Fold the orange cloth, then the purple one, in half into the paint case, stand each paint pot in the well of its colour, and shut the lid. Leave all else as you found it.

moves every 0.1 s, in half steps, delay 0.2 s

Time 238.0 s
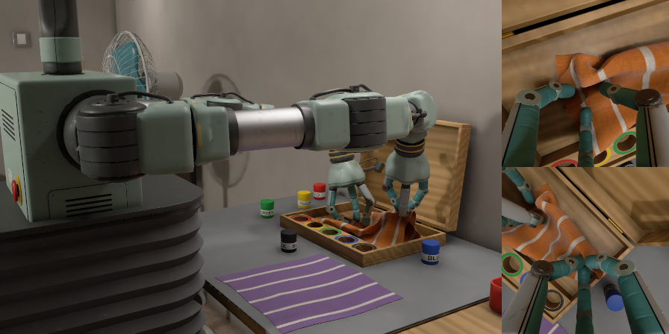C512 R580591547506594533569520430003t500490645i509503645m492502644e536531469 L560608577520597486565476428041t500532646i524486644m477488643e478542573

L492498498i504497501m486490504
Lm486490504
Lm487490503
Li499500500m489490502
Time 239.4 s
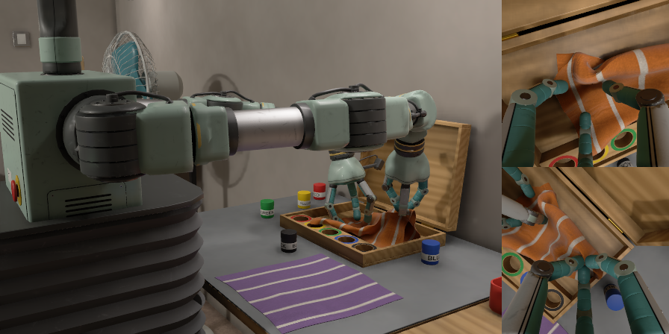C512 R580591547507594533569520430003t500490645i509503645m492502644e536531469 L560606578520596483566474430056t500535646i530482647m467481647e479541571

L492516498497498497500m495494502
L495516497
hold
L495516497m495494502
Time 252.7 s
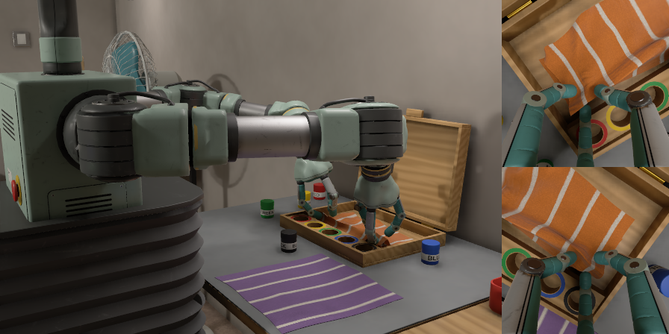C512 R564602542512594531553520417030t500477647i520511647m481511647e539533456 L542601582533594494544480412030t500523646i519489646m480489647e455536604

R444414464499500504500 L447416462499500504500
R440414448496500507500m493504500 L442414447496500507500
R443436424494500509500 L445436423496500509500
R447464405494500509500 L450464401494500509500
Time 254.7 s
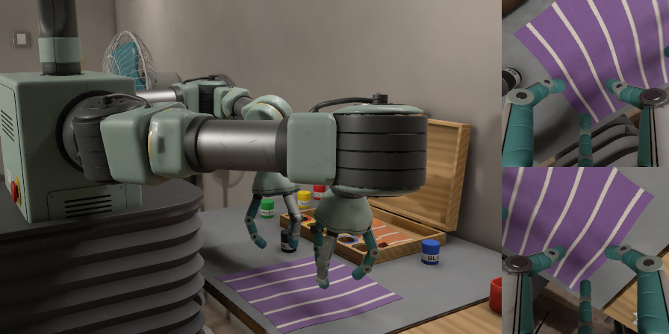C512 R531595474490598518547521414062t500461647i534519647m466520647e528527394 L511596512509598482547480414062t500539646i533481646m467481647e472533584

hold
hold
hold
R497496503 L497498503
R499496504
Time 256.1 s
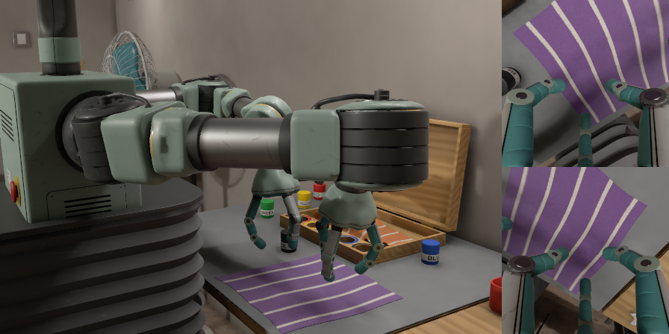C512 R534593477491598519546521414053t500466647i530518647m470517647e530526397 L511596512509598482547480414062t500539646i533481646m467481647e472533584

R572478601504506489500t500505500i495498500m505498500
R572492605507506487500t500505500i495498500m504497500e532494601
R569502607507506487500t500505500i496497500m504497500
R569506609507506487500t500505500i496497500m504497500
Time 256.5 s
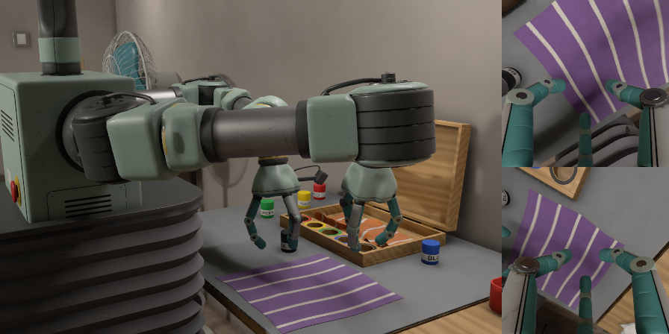C512 R550586495498598522545520413041t500472647i525515647m475515647e537522416 L511596512509598482547480414062t500539646i533481646m467481647e472533584

R569508609505506487500t500505500i496497500m504498500
R569510609505506487500t500505500i495497500m505498500
R571510609505504485500t500505500i495498500m505498500
R569510609507504487500t500505500i495498500m505497500
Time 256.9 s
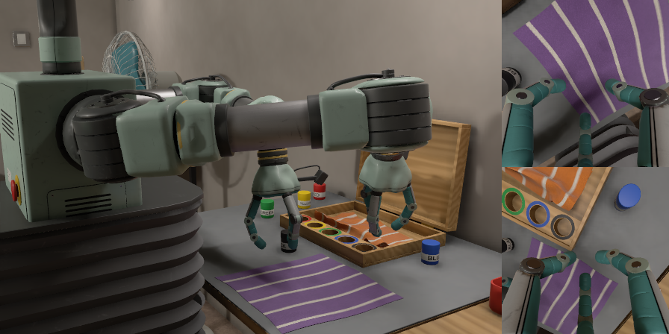C512 R561588513505597525544520412031t500478647i521512647m479512647e540523430 L511596512509598482547480414062t500539646i533481646m467481647e472533584

R569510609507506487500t500505500i495497500m504497500
R567512606507506487500t500505500i495497500m504497500
R561526595505504487500t500505500i495497500m505497500
R551542576504504489500t500505500i495497500m505497500
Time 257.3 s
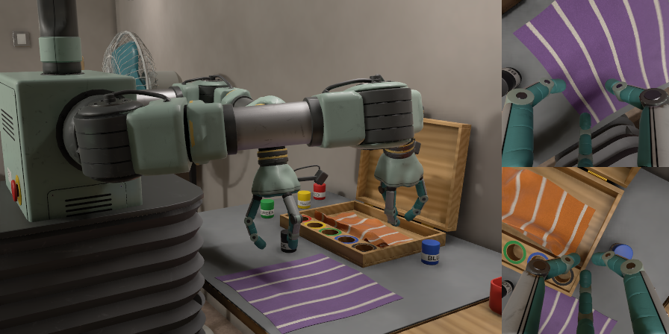C512 R576590536514595528542520412017t500485647i515509647m485509647e539528458 L511596512509598482547480414062t500539646i533481646m467481647e472533584

R538558553t500505500i495497500m505497500
R527564535501502494500t500505500i495497500m505497500
R515554517t500505500i495497500m505497500
R505540507501500496500t500505500i495497500m505497500
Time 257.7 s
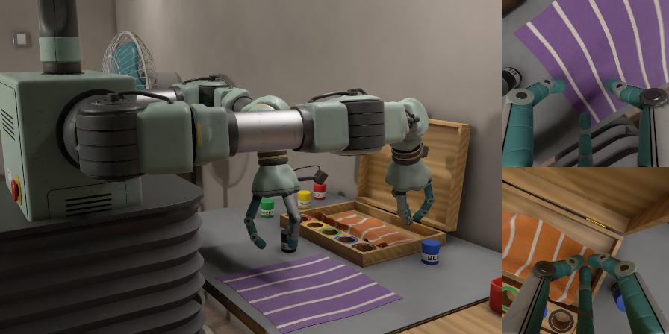C512 R586599549519593530541520411005t500491647i509505647m490506647e534536475 L511596512509598482547480414062t500539646i533481646m467481647e472533584

R496526499t500503499i496497498m504498498
R487518493t500506497i493496496m507496496
R480508488500500500500t500506497m506496496
R475502484i493496496m507496496
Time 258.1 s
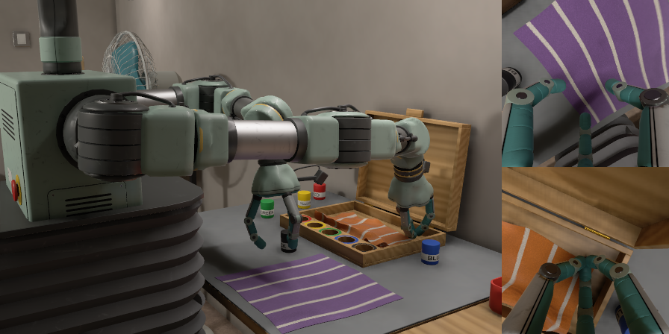C512 R587607551521593530542520411000t500493648i507504648m493504648e533540477 L511596512509598482547480414062t500539646i533481646m467481647e472533584

R473498484500500502500t500510495i489493493m511494494
R472496486t500513493i484490489m515491490
R478480487500500502500t500513493i483490489m516491490
R482462490i484491490m515491490
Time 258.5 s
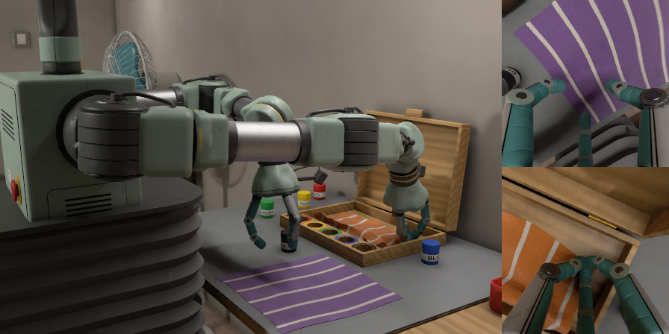C512 R584607549520593530541520411000t500494647i506504647m494504647e535539471 L511596512509598482547480414062t500539646i533481646m467481647e472533584

R486442489500500502500t500502497i494496495m505497495
R483430482t500482500i513507499m486507500
R475420462497500505500t500474500i526515499m474515500
R464418441496500507500t500471500i527516500m474515501
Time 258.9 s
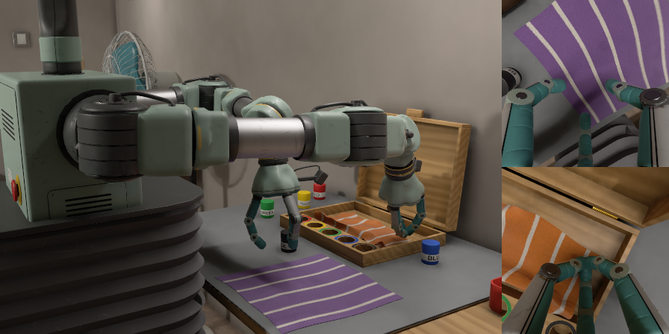C512 R581601547519593530541520411000t500493647i506504647m494504646e537533466 L511596512509598482547480414062t500539646i533481646m467481647e472533584

R452426420496498509500t500480500
R442442408496498511500
R432466399496496511500
R426486396495494513500
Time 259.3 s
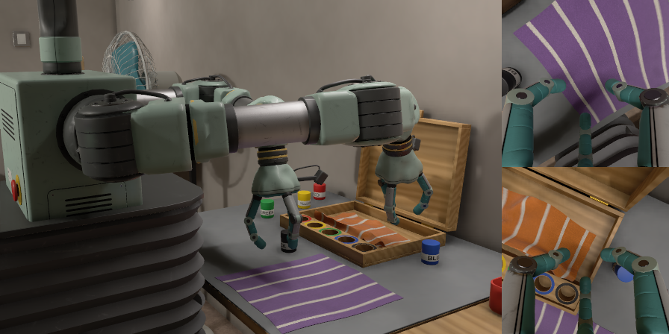C512 R574587536515595528541520411057t500463647i532519646m469518647e540523451 L511596512509598482547480414062t500539646i533481646m467481647e472533584

R423500393493494513500
R421502393493494513500
R419504393493494513500
R421504393493494513500
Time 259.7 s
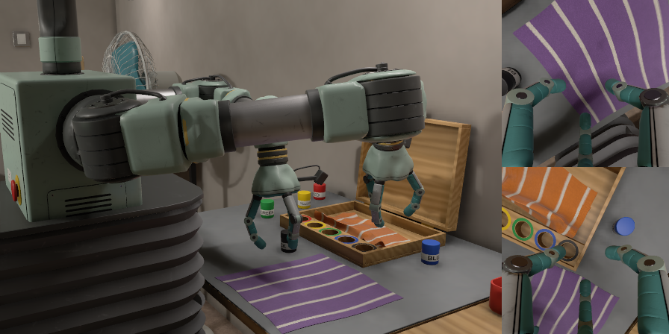C512 R563584519509596526542520412062t500461647i534520646m467519647e540521435 L511596512509598482547480414062t500539646i533481646m467481647e472533584

R421504393493494513500
R420504395496494511500
R420504395496494511500
R424506398494494511500
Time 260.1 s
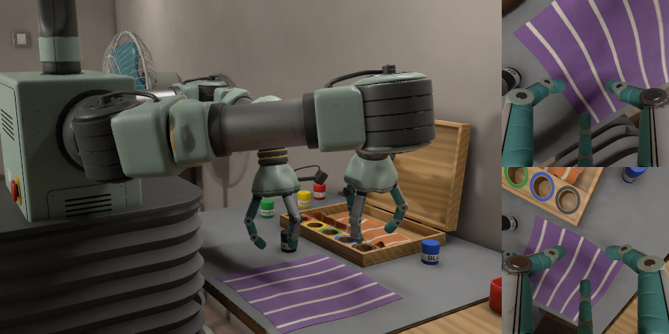C512 R547586496500597522544520413062t500461647i534520646m467519647e535521412 L511596512509598482547480414062t500539646i533481646m467481647e472533584

R433522410494494511500
R444540429496494509500
R465546456496496507500
R484540480
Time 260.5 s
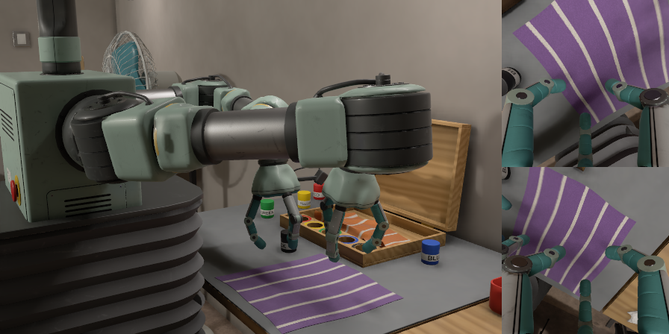C512 R534589478493598520546521414062t500461647i534520646m467519647e529525396 L511596512509598482547480414062t500539646i533481646m467481647e472533584

R495522497
R498510502
hold
hold
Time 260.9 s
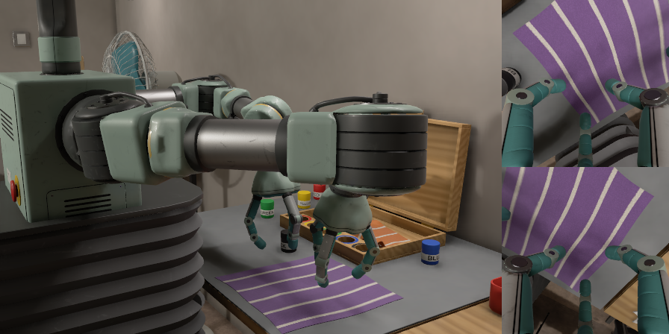C512 R531595474490598518546521414062t500461647i534520646m467519647e528527394 L511596512509598482547480414062t500539646i533481646m467481647e472533585

hold
R500508502 L500510502498502498500
R503522503500502500500 L499524504
R503546505500504500500 L499546506498504498500
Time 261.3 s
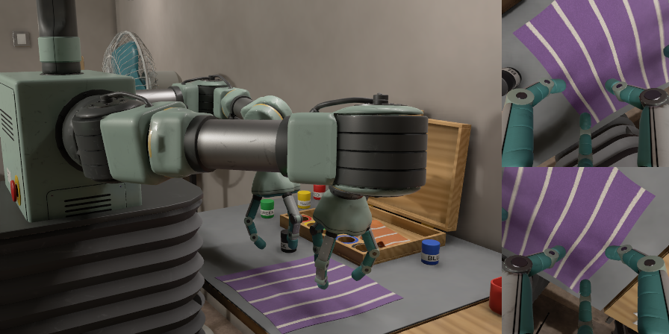C512 R531596474490598518546521414062t500461647i534520646m467519647e528528395 L511596512510598482547480414062t500539646i533481646m467481647e472533585

R503558505 L499558506
R500556502 L499556504
R500540500 L498542502
R498524500 L498524502
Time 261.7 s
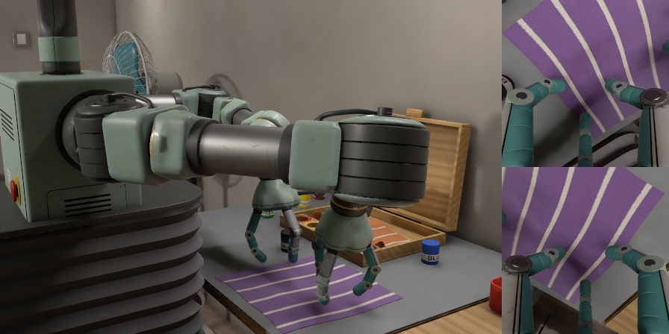C512 R532604475490598518545521413062t500461647i534520646m467519647e529531396 L511605513510598481545479413062t500539646i533481646m467481647e472538585

R498514502t500502500i498499501m501499500e505502507 L498514500
Rt500505499i496498500m505497499 Lt500496499i495503499m505503499
R497508503t500508498i491495498m510495498 Lt500492498i490505498m510505498
R497510503t500512497i486492496m516492496 L500508498t500489497i485508496m515508496
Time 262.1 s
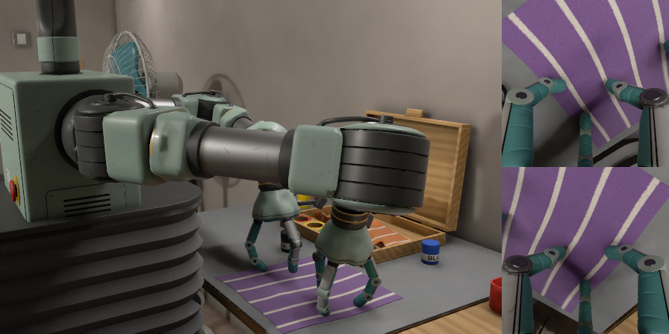C512 R532608475491598518545520413060t500463647i534519646m467519646e530533397 L511609513510598481545479413061t500539646i534481646m467481646e471542585

Rt500511497i484490496m516492496 L500508498t500490498i485508496m516509496
Rt500496501i500499502m495503502 Lt500491499i488506497m515508497
Lt500506503i509494504m493495504
R490500500i508505505m488507504 Li514491505m488492505
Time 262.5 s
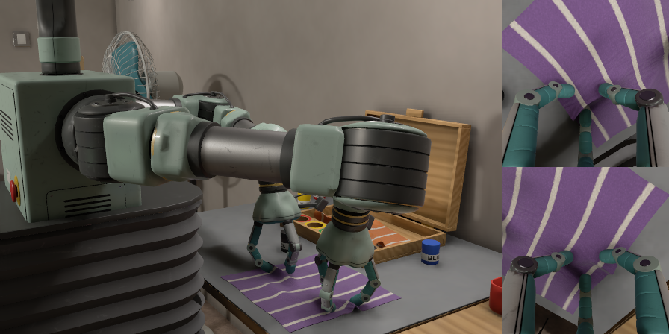C512 R533610475492598519545520413034t500474644i524513643m481511643e530533397 L511610513510598481545479413035t500528644i520488643m478488643e472542584

Rt500497501i509505504m488507503 Li517490505m484490505
Ri510505504m488506503 Li516491504m484490505
Rt500502500i505503502m493503502 Lt500499500
Rt500503499i498499500m502499500 L498506502i512493503m487492504
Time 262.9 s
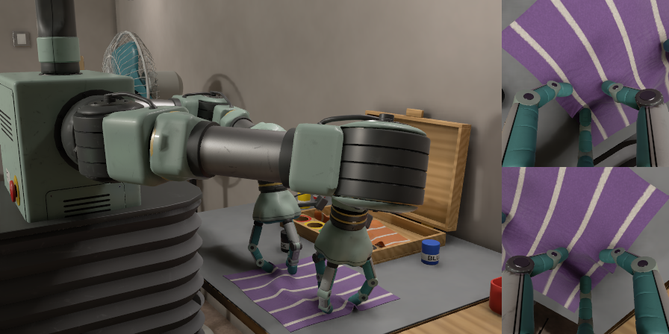C512 R532609475491598519545521413048t500465646i526515646m474515645e530533397 L512609513511598481545478413046t500534647i526485645m475486645e472542585

R496508501t500506498i493496498m507496498 Lt500497500i504497502m494496503
Rt500509497i488493496m512493496 L496508501t500497499i498501500m502501500
Rt500510497i486492495m515492495 L496510501t500492498i491506498m508505498
Rt500508498i487493496 Lt500489496i485509495m514508495
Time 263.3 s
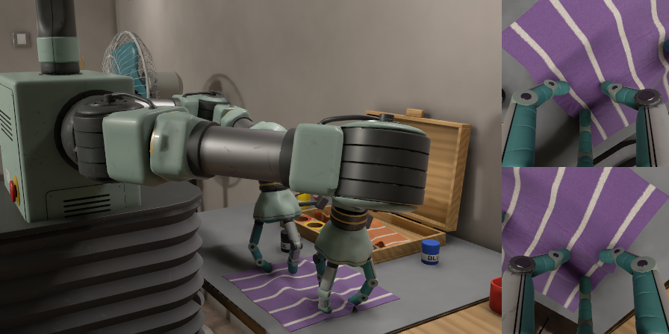C512 R532609475491598519545520413038t500471645i523513644m478513644e530533397 L512609513511598482545479413047t500532646i528484646m474485646e472542584

Rt500495503i510506504m490506504 L496508499
Ri516509506 Lt500505502i503497502m495496502
Ri518510506 Li510493505m487492505
Ri517510506m488507505 Li514491506m484490506
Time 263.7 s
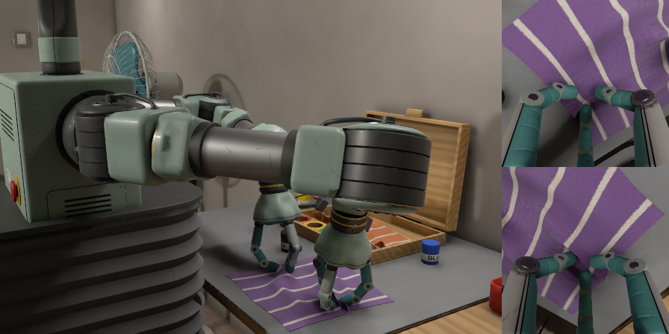C512 R532610476491598519545521413029t500472646i517510643m483510643e530533397 L512610513510598482545479413024t500523643i517491642m485491642e472543584

Rt500501500 Lt500501501m486492505
R500504500i514509505m490505504 Li511493504m487492504
R500506500t500503500i507505503m495503503 L498506502t500496500i506496503m493496503
Rt500503499i500500501m500500501 Lt500497499i499501500m500500501
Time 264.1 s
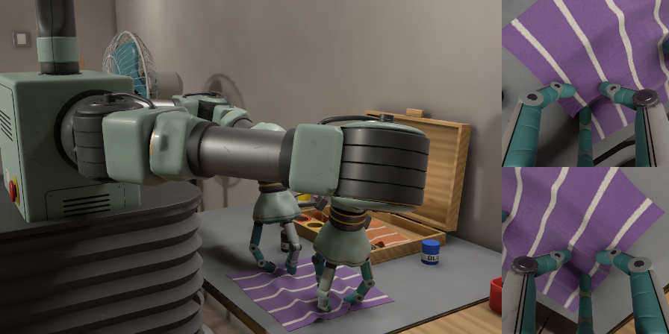C512 R531609476491598519545521413037t500471646i522512645m478513645e530533397 L512609512511598481545478413037t500529647i521487645m478487645e472542584

Rt500507498i493496498m507496498 Lt500493498i493505498m507504499
Rt500511496i487493495m512493495 L498508502t500499500i502499501m498499502
Rt500507498i490496497m510495497 Lt500499501i501499502m497498502
R498504500t500507498i490495497m510495497 L500506502t500499500i499500500m502500500
Rt500502500i497499500m503499500 Lt500493498i493503498m508504498
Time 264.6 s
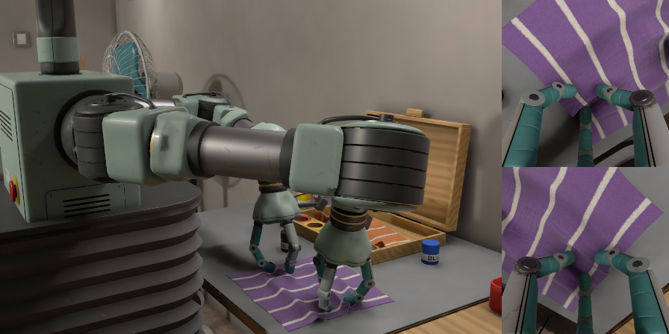C512 R532609475491598518545521413027t500477645i518510644m482510644e530533397 L511609512510598481545479413030t500524645i519490645m480489645e472542584

R498500498t500495503i506504504m494504504 L497508503t500488495i488507495m514507495
Rt500499502i501501502m499501502
R498500498t500505499i495498499m505498499 L497504503t500493497i491505496m511505496
Rt500510496i492496497m507496497 L497500503t500496499i495502498m506503498
